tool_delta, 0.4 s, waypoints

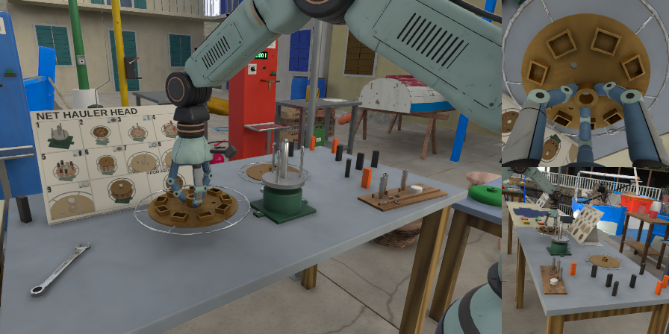R -128 308 700, 1 100 0, -58 0 -81, 27, tips 0 -21 146, 19 12 146, -19 10 146. Base. Camera 403, 1 31 95, 100 -2 0

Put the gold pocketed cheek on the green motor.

R508480410500500555485t500527485i470481478m530483479
